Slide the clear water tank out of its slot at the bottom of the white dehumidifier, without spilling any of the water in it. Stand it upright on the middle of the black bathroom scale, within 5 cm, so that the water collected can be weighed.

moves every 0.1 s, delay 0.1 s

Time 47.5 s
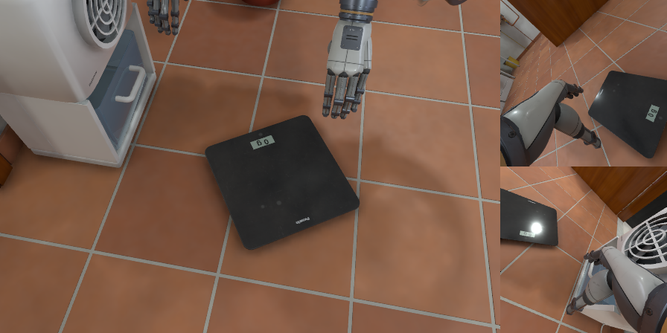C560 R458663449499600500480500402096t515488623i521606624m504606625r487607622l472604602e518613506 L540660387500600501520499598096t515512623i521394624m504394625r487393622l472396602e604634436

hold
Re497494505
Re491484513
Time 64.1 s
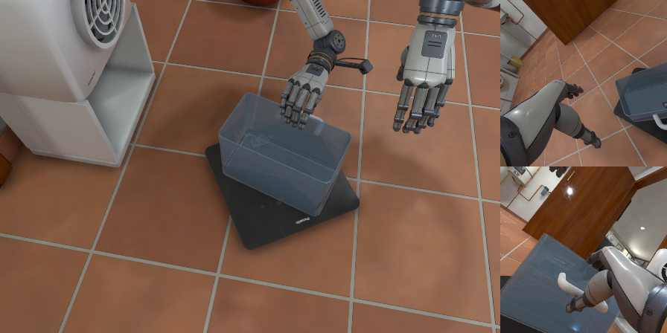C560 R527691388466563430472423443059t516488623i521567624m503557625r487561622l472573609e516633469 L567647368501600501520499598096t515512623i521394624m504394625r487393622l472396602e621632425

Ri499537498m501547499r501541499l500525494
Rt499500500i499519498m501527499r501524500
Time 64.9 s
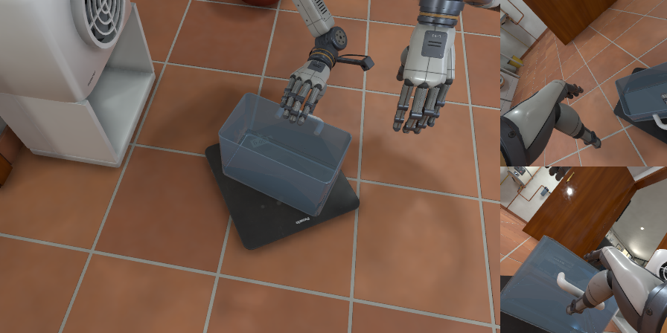C560 R529689392466563430472423443096t515488623i521605624m504606625r488607622l472604602e515632474 L567647368501600501520499598096t515512623i521394624m504394625r487393622l472396602e621632425

R514474530
R514473530
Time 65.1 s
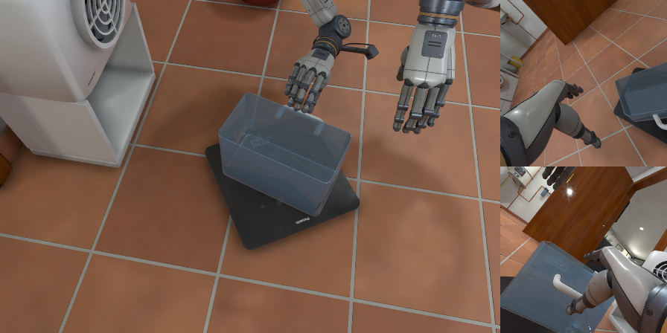C560 R532684399466563430472423443096t515488623i521605624m504606625r488607622l472604602e515629481 L567647368501600501520499598096t515512623i521394624m504394625r487393622l472396602e621632425

R512476528
R510481522
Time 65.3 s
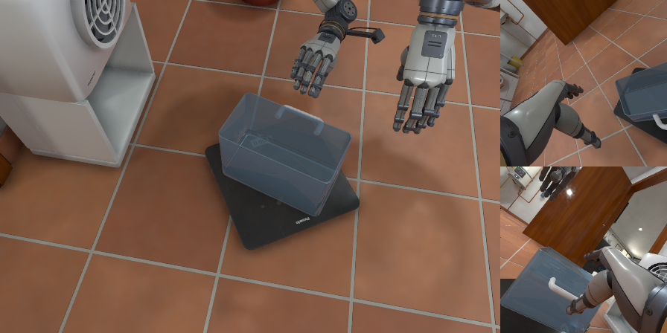C560 R534679404466563430472423443096t515488623i521605624m504606625r488607622l472604602e514628484 L567647368501600501520499598096t515512623i521394624m504394625r487393622l472396602e621632425

R507486515
R504492508
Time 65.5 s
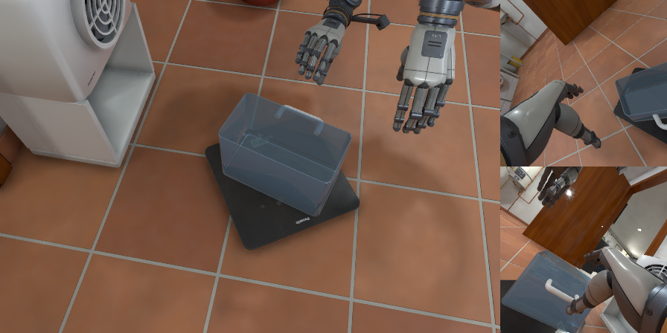C560 R537675409466563430472423443096t515488623i521605624m504606625r488607622l472604602e514626488 L567647368501600501520499598096t515512623i521394624m504394625r487393622l472396602e621632425

R502497504
hold
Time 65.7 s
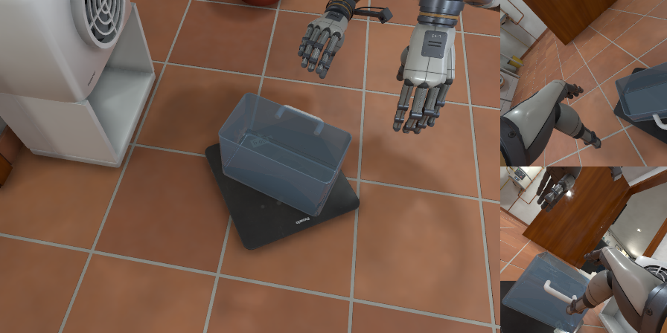C560 R538673411466563430473422443096t515488623i521605624m504606625r488607622l472604602e514625490 L567647368501600501520499598096t515512623i521394624m504394625r487393622l472396602e621632425

hold
hold
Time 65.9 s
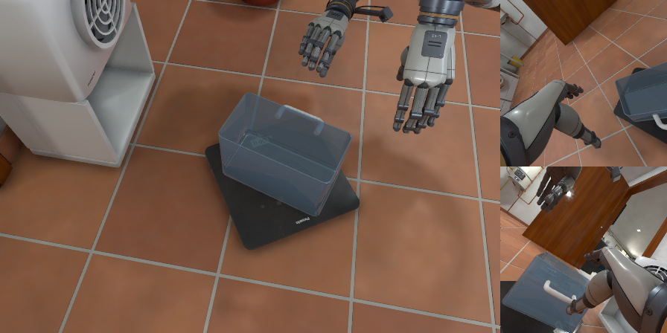C560 R538673411466563430473422443096t515488623i521605624m504606625r488607622l472604602e514625490 L567647368501600501520499598096t515512623i521394624m504394625r487393622l472396602e621632425

hold
hold
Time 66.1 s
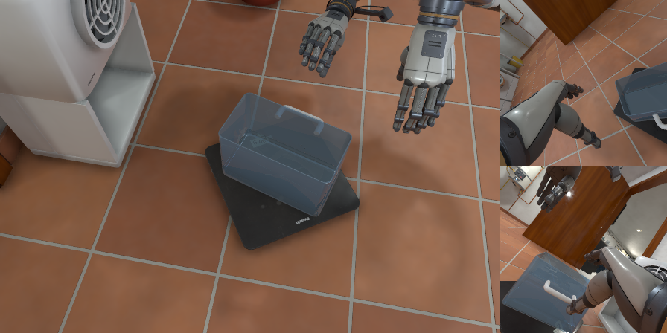C560 R538673411466563430473422443096t515488623i521605624m504606625r488607622l472604602e514625490 L567647368501600501520499598096t515512623i521394624m504394625r487393622l472396602e621632425

hold
hold
